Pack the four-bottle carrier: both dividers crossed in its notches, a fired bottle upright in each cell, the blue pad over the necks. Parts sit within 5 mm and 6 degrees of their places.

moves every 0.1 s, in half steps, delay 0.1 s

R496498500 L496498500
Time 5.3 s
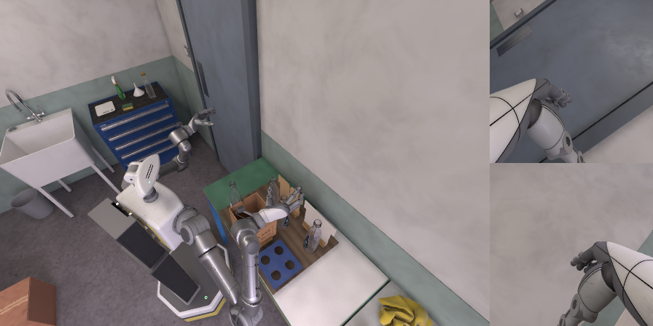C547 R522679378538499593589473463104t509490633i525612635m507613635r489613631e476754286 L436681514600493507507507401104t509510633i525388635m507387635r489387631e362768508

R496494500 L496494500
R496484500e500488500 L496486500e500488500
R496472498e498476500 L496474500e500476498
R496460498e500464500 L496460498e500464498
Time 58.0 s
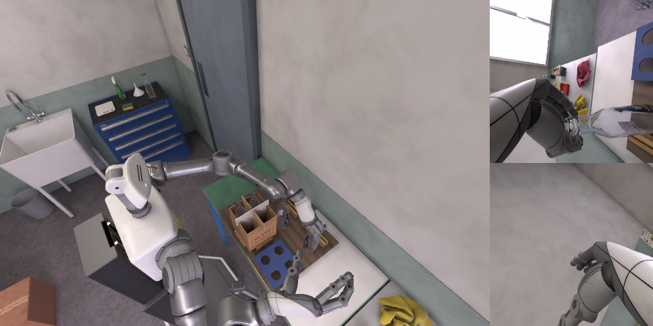C547 R531639293564499577574473439104t509490633i525612635m507613635r489613631e460713219 L555718360563578503496500600031t515474634i525427636m507426635r488427631e454693432

L497500501t500497500m500505500r500505500
Lt500497501m500499500r500505500
Lt500491498i500506499m500502499r500501500
Lt502479494i499513497m500506498
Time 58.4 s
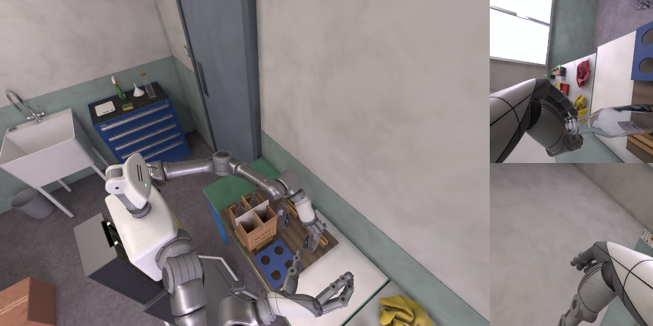C547 R531639293564499577574473439104t509490633i525612635m507613635r489613631e460713219 L556718360563578503496500600029t515471634i525425636m507428636r489434632e454693432

Lt503469488i498520494m499512496
L496496500t502477492i498516495m499509496
L496482500t502476492i498518495m500511496r500502500
L496462500t501479494i499516496m500510497
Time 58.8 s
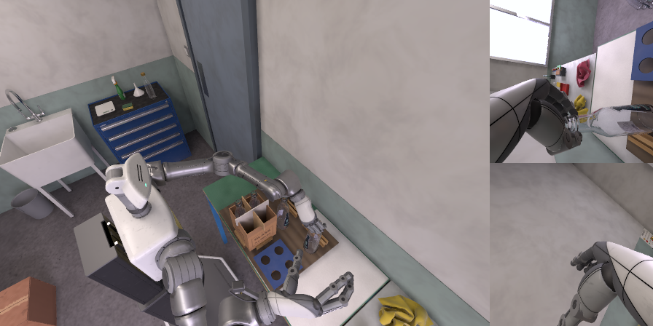C547 R531639293564499577574473439104t509490633i525612635m507613635r489613631e460713219 L556718360563578503496500600025t515468633i525426635m506429635r488433631e454693432

L496432500500504500500t502476492i498517495m500511497
L493406501500506500500t502473490i498518494m499511496
L488392503500510500500t503470489i498519494m500511496
L482386507501514498500t502471489i498519494
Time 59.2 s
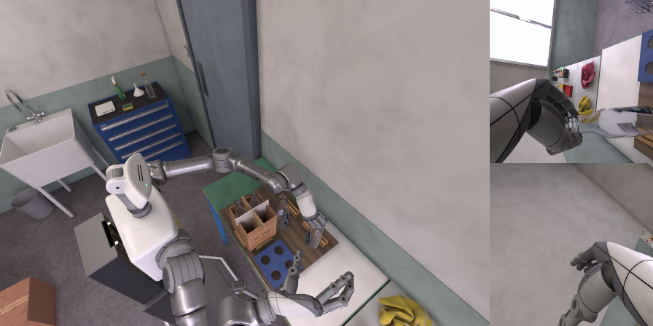C547 R531639293564499577574473439104t509490633i525612635m507613635r489613631e460713219 L555703360563578501499500600025t515469634i525427635m506429636r488435631e456682432

L470390513501516498500t502471489
L459394519500516500500t502471489
L443402525499514502500t502472489
L431410529500514500500t502472489e480458541
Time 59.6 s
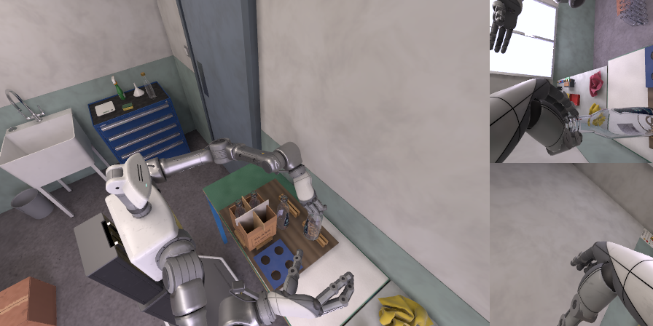C547 R531639293564499577574473439104t509490633i525612635m507613635r489613631e460713219 L549680363563578493511500599024t515469634i526427636m507429636r488435631e454670437

L422420533500516500500t502472489e478466545
L414428537500516500500t502472490e474474550
L414432537499516502500t502472490
L414436537499516502500t502472490
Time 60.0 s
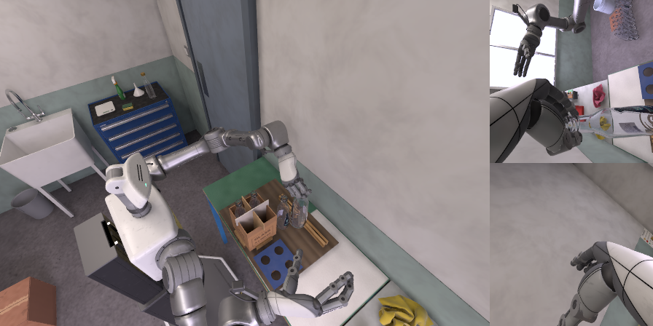C547 R531639293564499577574473439104t509490633i525612635m507613635r489613631e460713219 L532663370562577486522500598024t515469634i526427636m507429636r488435631e448664448

L414458537499516502500t502472490i497518494
L414482537501514503500t502472490
L419494534501514503500t502472490m499512495
L427498531499516502500t502472490
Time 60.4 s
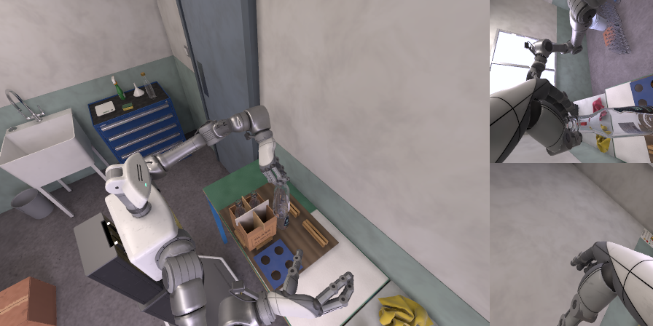C547 R531639293564499577574473439104t509490633i525612635m507613635r489613631e460713219 L516656376560577480532499595025t515469634i525427636m507429636r488435631e443664457

L440500526499516502500t502472490
L454502521499516502500t502472490
L468514514499512502500t502472490
L479524508501508503500t502472490e491520511
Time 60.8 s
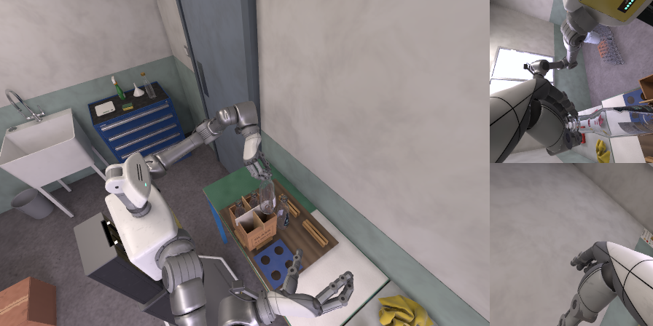C547 R531638293564499577574473439104t509490633i525612635m507613635r489613631e460714219 L503656382557577473543500590024t515469634i525427636m506429636r488435631e438668463

L489518504t502472490e496512505
L493504501500502500500t502472490e499502502
L494496499t502472490
Lt502472490
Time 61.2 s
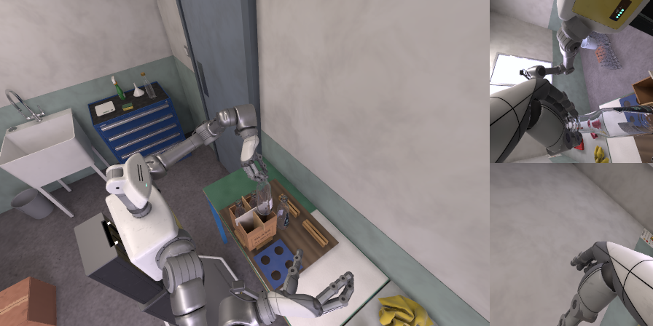C547 R531639293564499577574473439104t509490633i525612635m507613635r489613631e460713219 L501660383556578471546500589024t515469634i525427636m506429636r488435631e437671465

Lt502472490
Lt502472490
L495504502t501474491i498517495m500511496
L490516502t501476492m500510496
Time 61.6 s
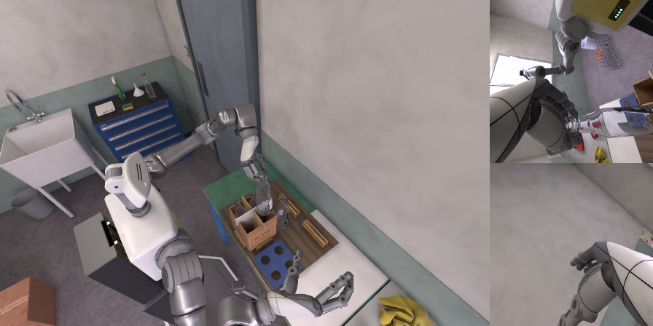C547 R531639293564499577574473439104t509490633i525612635m507613635r489613631e460713219 L501660383556578471546500589024t515469634i525427636m506429636r488435631e436671466

L488524503t501477492i498516495
L485526504t501477492i498515495
L485522504t501478493
L486520503t500478493i499515496
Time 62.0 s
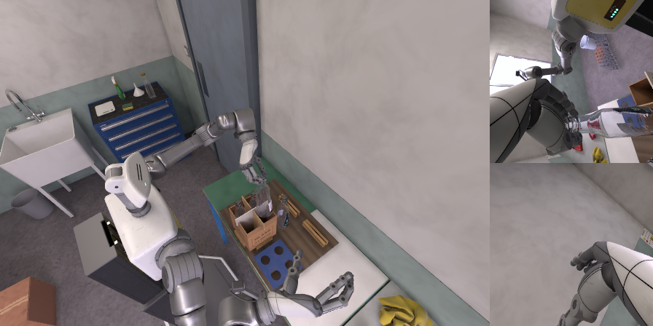C547 R531639293564499577574473439104t509490633i525612635m507613635r489613631e460713219 L499666383556578471546500589025t515469634i525427635m507429636r488435631e435676468

L490522502t500478493m500509496
L493532501t500478493i498514496
L497550501t500478493i498514496
L500572500t500478493
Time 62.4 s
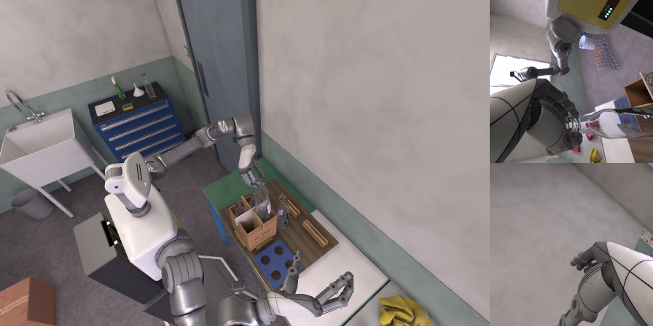C547 R531639293564499577574473439104t509490633i525612635m507613635r489613631e460713219 L498672384556578471546500589025t515470634i526428636m507429635r488435631e433680469

L505588498t500478493
L511596496t500479493
L513600495t500479493
L513600495t500479493
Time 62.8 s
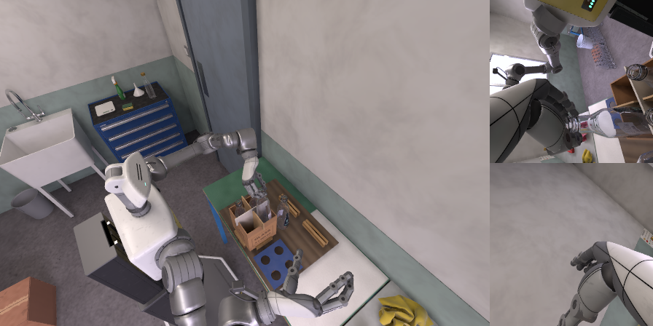C547 R531639293564499577574473439104t509490633i525612635m507613635r489613631e460713219 L500691383556578471546500589025t515470634i526428636m507429635r488435631e431694469

L509590495t500479493
L506574496t500479493
L501552498t500479493
L497530501t500479493
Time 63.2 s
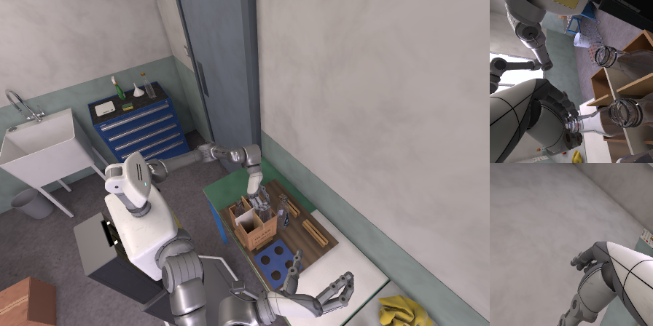C547 R531639293564499577574473439104t509490633i525612635m507613635r489613631e460713219 L504713382555578471546500589025t515470634i526428636m507429635r488435631e428708467

L496514500t500478493
L497506501t500478493
Lt500479493
Lt500479494
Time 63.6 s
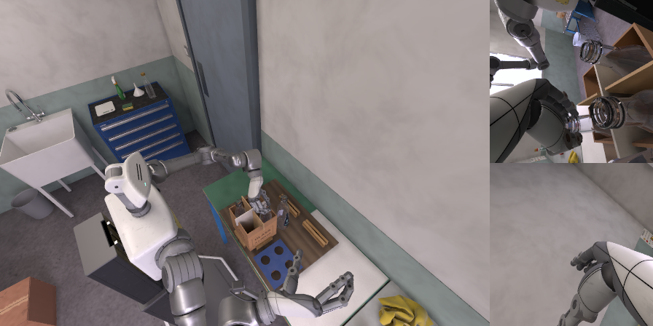C547 R531639293564499577574473439104t509490633i525612635m507613635r489613631e460713219 L504717382556578471546500589025t515470634i526428636m507429635r488435631e427710466

Lt500479494
Lt500478493
Lt501478493
L493498501t500489497i499507498m500504498
L488498501t500501500i500501500m500501500
L488496501i500499500m500499500r500499500
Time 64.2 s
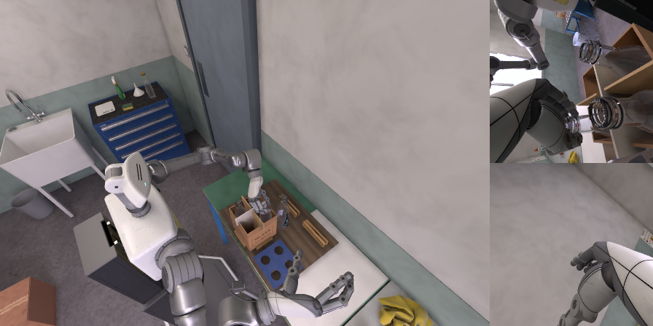C547 R531639293564499577574473439104t509490633i525612635m507613635r489613631e460713219 L503717382556578471546500589027t515471634i526427636m507429635r488435631e426710467

L493494501
L496480500t500500499i500499500m500499500r500498500
L498458499t500501500i500499500m500499500r500498500
L501436498t499504500i500495500m500495500r500494500
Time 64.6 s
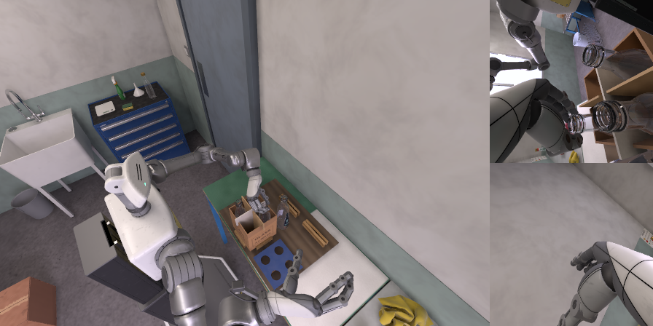C547 R531639293564499577574473439104t509490633i525612635m507613635r489613631e460713219 L502714382556578471546500589029t515472634i526426636m507428636r488433631e427709467

L501416498t499507500i499491499m500491499r500489500
L513412506500496500500t498509500i499491500m500490500r500485500
L535424515501490503500i499495500r500488500
L554450526500482504500
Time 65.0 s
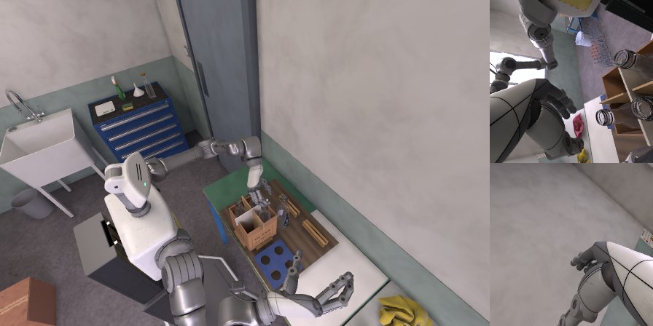C547 R531639293564499577574473439104t509490633i525612635m507613635r489613631e460714219 L507695384556578473543500590048t513481634i525416636m507418635r488418632e433695466

L572478536500474504500e519460491
L573508538501472503500e515478491
L562536534504476502500e509506489
L539550521502482501500e501524492
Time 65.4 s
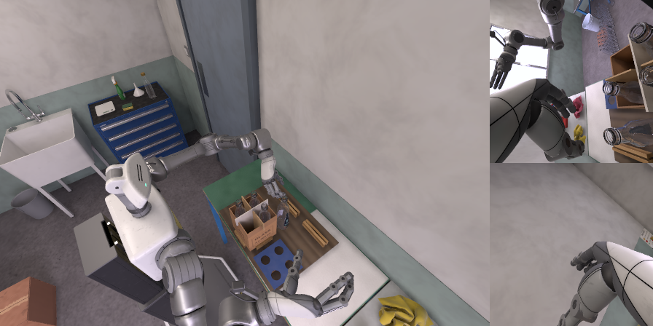C547 R531639293564499577574473438104t509490633i525612635m507613635r489613631e460714219 L521695390557581483528501596049t513482634i525416636m507417636r488416632e436690465

L514552508
L499538502
hold
hold
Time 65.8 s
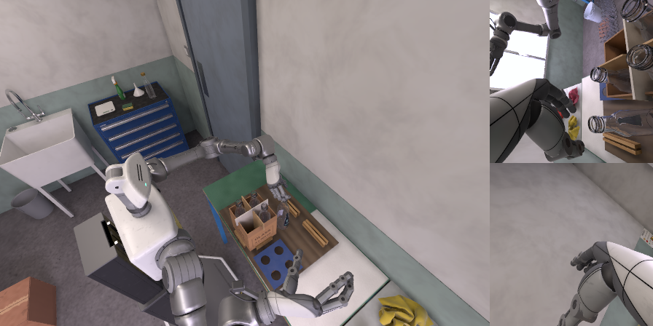C547 R531638293564499577574473439104t509490633i525612635m507613635r489613631e460713219 L525704393557581487522500597049t513482634i525416636m507417636r488416632e435696464

hold
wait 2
L497520501
L497542501500498500500t500497500i500502500m499502500r500502500
L497548501m499501500r500503500
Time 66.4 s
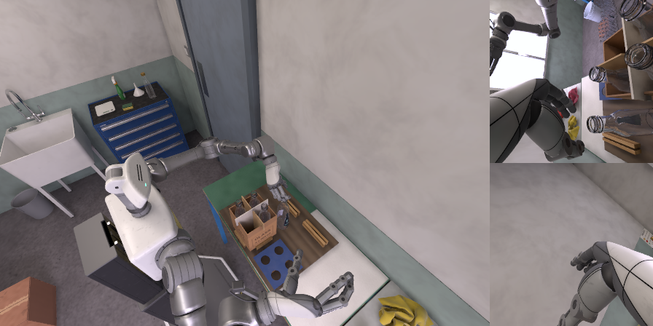C547 R531639293564499577574473439104t509490633i525612635m507613635r489613631e460713219 L525706393557581487522500597049t513482634i525416636m507417636r488416632e435697464

L498544499t501490499i500505499m500503499r500507500
L498534499t500498500i500503500m500503500r500502500
L496520500t500497500i500505500m500505500r500504500
L496510500t500498500i500504500m500505500r500506500
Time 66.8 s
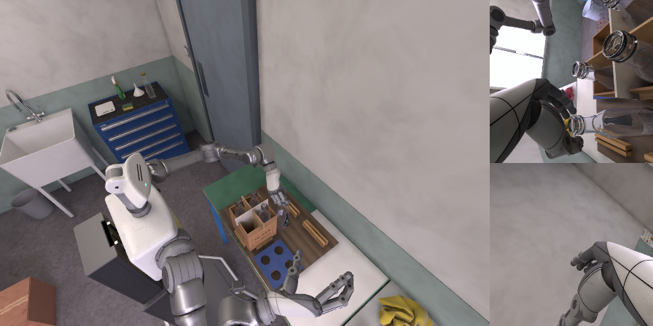C547 R531639293564499577574473439104t509490633i525612635m507613635r489613631e460713219 L525716393557581487521500598039t514475633i525420635m507420635r488421632e433703464

L497504501t500497500i500505500m500505500r500506500
L497502501t500497500i500505500m500505500r500506500
Lt500498500i500504500m500505500r500506500
L496500500t500497500i500505500m500505500r500506500
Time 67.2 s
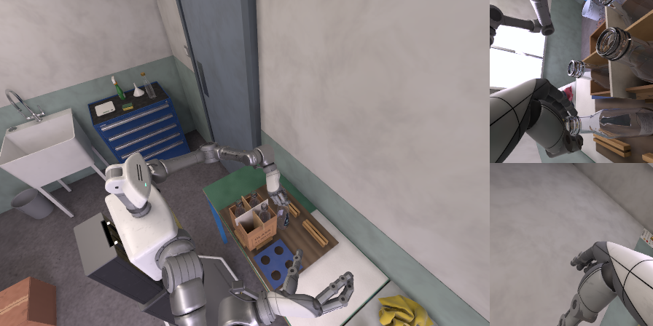C547 R531639293564499577574473439104t509490633i525612635m507613635r489613631e460713219 L525718393557581487521500598030t515473634i525426635m506427635r488428632e433704464

L496500500i501500500m500505500r500506500
Lt500501500i500499500m500505500r500506500
Lt501490498i499507498m500502499r500502500
Lt502476493i498515496m500506497
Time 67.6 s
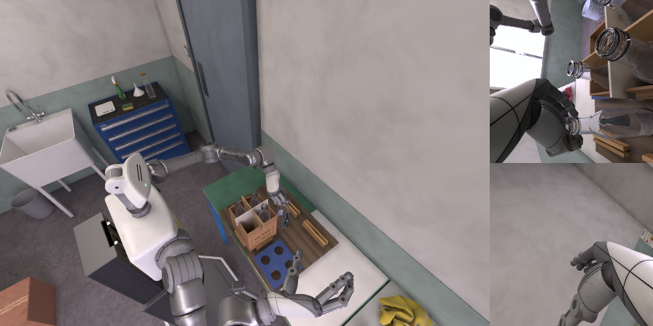C547 R531639293564499577574473439104t509490633i525612635m507613635r489613631e460713219 L525718392557581487521500598028t515473634i525427636m506430636r488435632e433704464

Lt502475493
L497496501t502475492i499515496m500507497
L497484501t502477493
L497464501t502478493
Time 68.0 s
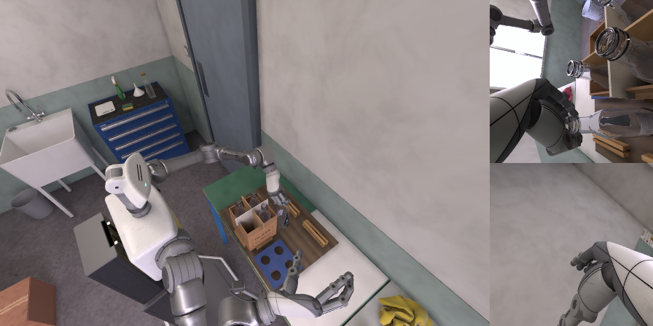C547 R531639293564499577574473439104t509490633i525612635m507613635r489613631e460713219 L525717393557581487521500598024t515470634i526428636m507430635r488435632e433704464

L496432500501504498500t502475492i498517495m500508497
L494406499501506498500t502473490i497518494m500509496
L494390499500508500500t502471489
L496386500500512500500t502472489m499509496
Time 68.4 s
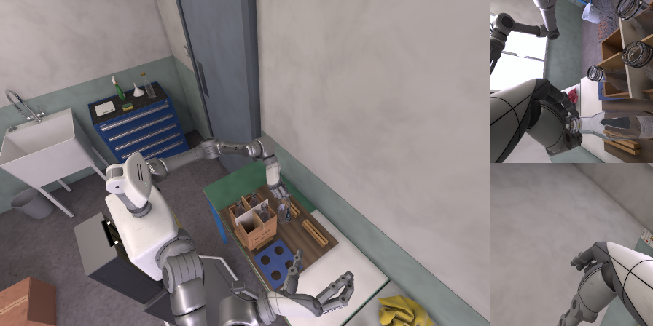C547 R531639293564499577574473439104t509490633i525612635m507613635r489613631e460714219 L525700393557581485525500597024t515469633i526428636m507430635r488435632e436693463

L497384501500512500500t502473490
L497386501500512500500t502473490
L492386499500512500500t502474490
L485386495500512500500t502474490
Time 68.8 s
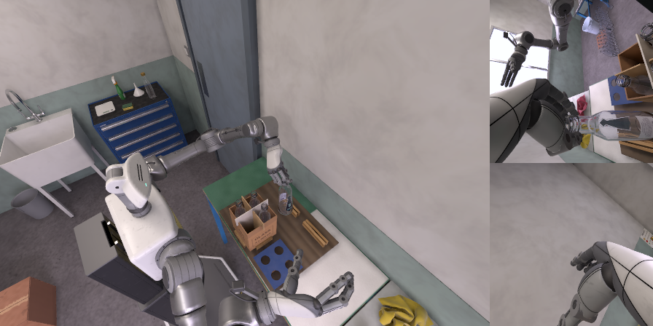C547 R531639293564499577574473439104t509490633i525612635m507613635r489613631e460713219 L524675392555581480535500594024t515469633i525428636m506431635r488435632e442676460

L475388491501512498500t502474490e511420479
L466392487501512498500t502474491e507426479
L453398482500512500500t502474491e501432483
L445410476500512500500t502474491e500444485
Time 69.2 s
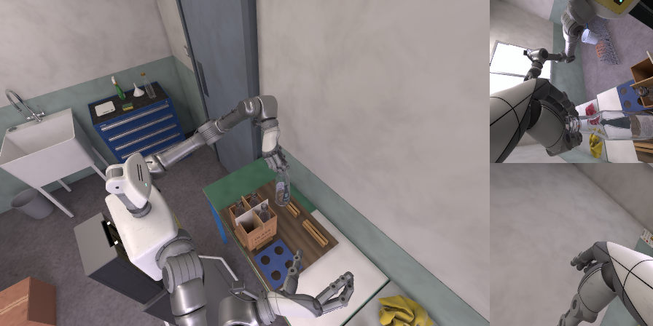C547 R531639293564499577574473439104t509490633i525612635m507613635r489613631e460714219 L518652389553581475543500590024t515469633i525428636m506431635r488435632e443660456

L438444473500512500500t502474491e497472497
L434482471500512500500t502474491e494498508
L434498471498514499500t502474491e492510514
L432500470499514502500t502474491
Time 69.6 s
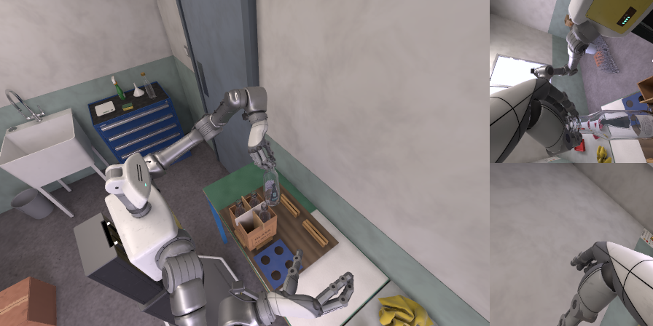C547 R531639293564499577574473439104t509490633i525612635m507613635r489613631e460713219 L504645383551581470552499586024t515469633i525428636m506431635r488435632e441657457

L431498468499512502500t502474491
L431498468500512500500t502474491
L437498470500514500500t501474491m500508497
L443504475499514502500t501474491
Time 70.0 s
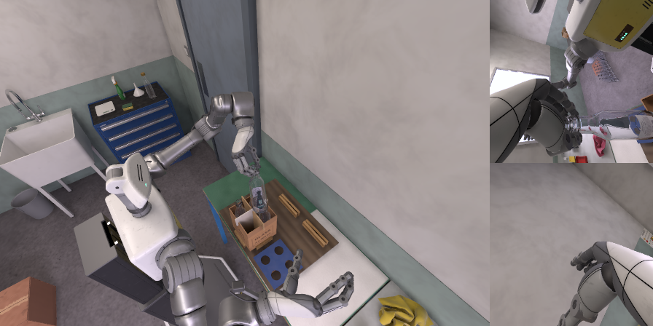C547 R531639293564499577574473439104t509490633i525612635m507613635r489613631e460714219 L492645376548581466558499581024t515469633i525428636m506431635r488435632e440658459

L452538479499512502500t501474491
L463568484500512500500t501474491
L475566491500510500500t501474491e497550512
L483546495498508499500t501474491
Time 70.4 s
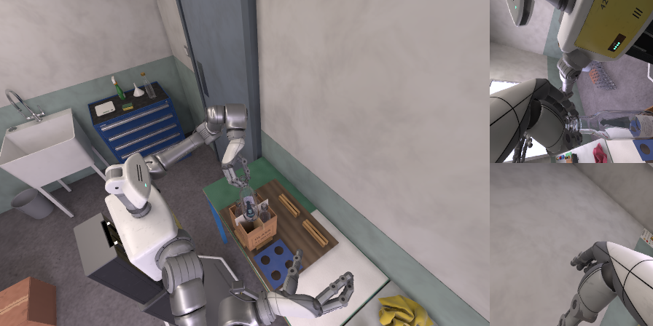C547 R531639293564499577574473439104t509490633i525612635m507613635r489613631e460713219 L483656372545581462566499575024t515469633i525428636m506431635r488435632e440666461

L487520499t501474491
L492504499500502500500t501474491
Lt501474491
L497496501t501474491
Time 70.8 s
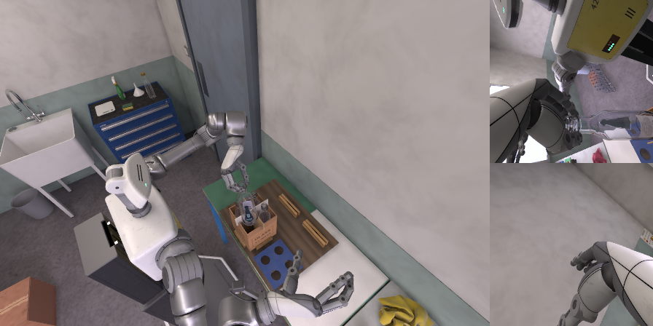C547 R531639293564499577574473439104t509490633i525612635m507613635r489613631e460713219 L482660371544581460568499574024t515469633i525428636m506431635r488435632e439671462

L497498503t501475492
L496510505499500502500t500477492i498517494
L496520505t500478493m500507497
L496524505t500479493i498516495
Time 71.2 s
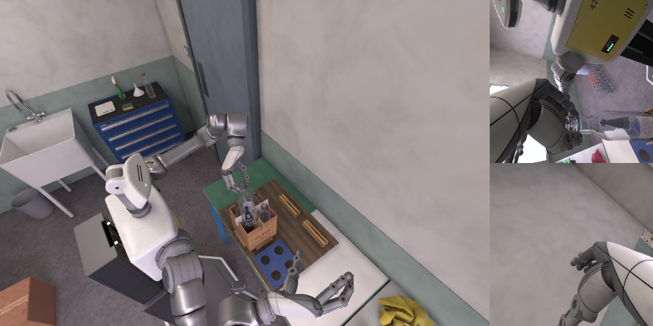C547 R531639293564499577574473439104t509490633i525612635m507613635r489613631e460713219 L482663372543581460568500574024t515469633i526428635m506431635r488435632e439673463

L493524506t500479493
L493520506t500480493i497515495
L494518504t500480494m500506498
L495528502t500480494
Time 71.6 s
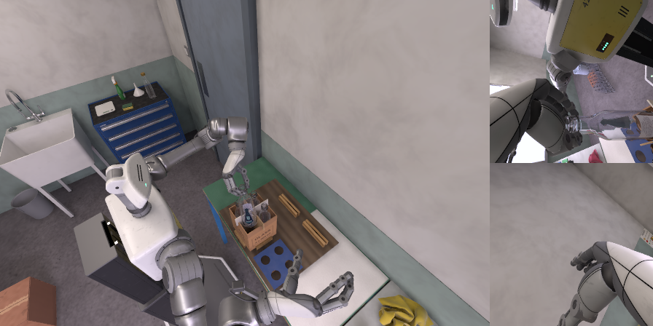C547 R531639293564499577574473439104t509490633i525612635m507613635r489613631e460713219 L482668373543581460568500574024t515470633i525428635m506431635r488435632e438677464

L496540500t500480494
L496560498t500480494
L495580496t500480494
L497594492t500480494i498514496
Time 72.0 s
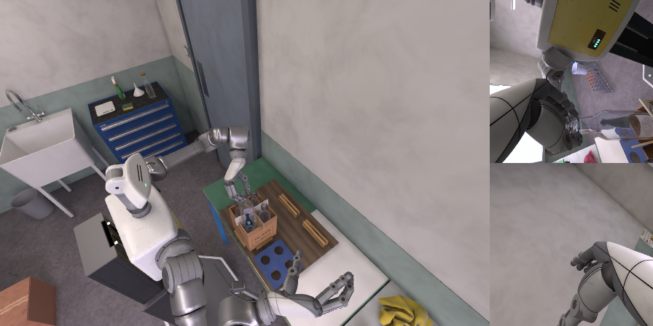C547 R531639293564499577574473439104t509490633i525612635m507613635r489613631e460713219 L482682372543581460568500574024t515470634i525428635m506431635r488435632e436688465

L498600490t500480494
L499600488t500480494e484564497
L497596488t499480494e482560496
L495584491t499481494
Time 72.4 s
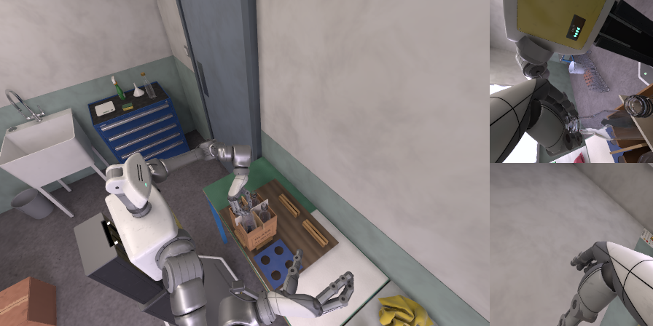C547 R531639293564499577574473439104t509490633i525612635m507613635r489613631e460713219 L482705369543581460568500574024t515470633i525428635m506431635r488435632e432703465

L496564494t499481494
L496540498t499481494
L496520500t499481494m500506497
L496508500t499481494
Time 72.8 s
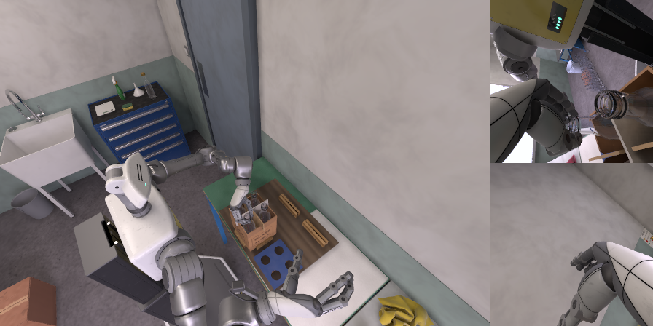C547 R531639293564499577574473439104t509490633i525612635m507613635r489613631e460713219 L482716369543581460568500574024t515470633i524428635m506431636r488435632e429710464

L496504500t499481494
Lt499481494
Lt499481494
Lt499481494
Lt499481494
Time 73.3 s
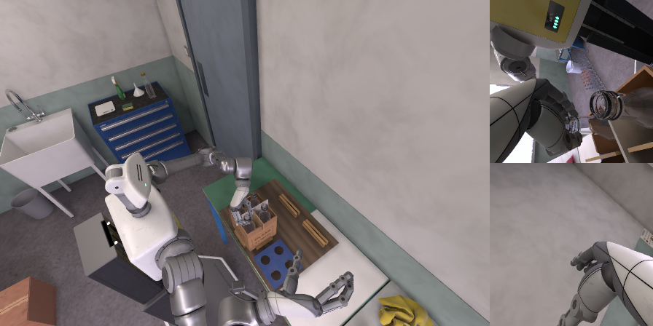C547 R531639293564499577574473439104t509490633i525612635m507613635r489613631e460713219 L482717369543581460568500574024t515470633i524428635m506431635r488435632e429711464

R496502500499500502500t500501500i500499500m500498500r500498500 L497500501t499486496i499511497m500505498
R494522504499498508500t501505501i500495501m500495500r500495500 L499500506t500495499i500504499m500502499
R493544510496496518500t501508500i500492500m500492500r500492500 L501498512t500501500i500499500m500499500
R492564514495496526500t502510500i500490500m500490500r500490500 L500496509r500499500
R491576516495494531500t502510500i500490500m500489500r500489500 L497488503i499499500m500499500r500498500
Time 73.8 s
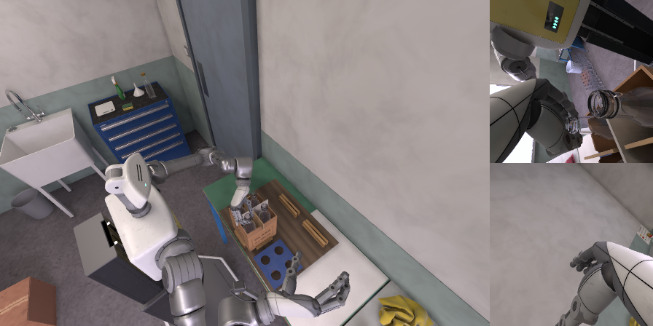C547 R530646294562506578577479440092t510497634i525605636m506606635r489606631e456714218 L483717370543581460568500574027t515472634i525427636m506430635r488435632e428711465

R491580516494494533500t502510500i500490500m500489500r500489500 L494466499t500500499i500499500m500499500r500498500
R492582514493494532500t502510500i500490500m500489500r500489500 L492442503499498502500t500502500i500497500m500497500r500496500
R493582516493492532500t502511500i500490500m500489500r500490500e473494492 L485426524498492504500t499507500i500494500m500492500r500492500
R493582516494492534500t502511500i500489500m500489500r500490500e476488490 L479422548495484507500t498509501i500491500m500489500r500489500
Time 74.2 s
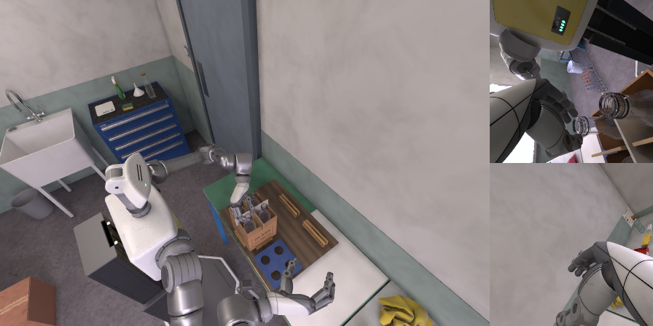C547 R529665298555524580583496444066t512509634i525592636m506592635r489592631e450715217 L482708371543581460567501575031t515473633i525425636m506427635r488431632e429704467

R492582518494494534500t502511500i500489500m500489500r500489500 L472438573492478509500m500491500r500489500
R492582518492494534500t502510501i500489500m500489500r500489500 L467460590488474512500r500490500
R493582516493494532500t501509501i500489500m500489500r500489500 L466476598487472514500t500502500m500498500
R494582515493494532500t501509500i500489500m500489500r500489500 L467480601489472515500
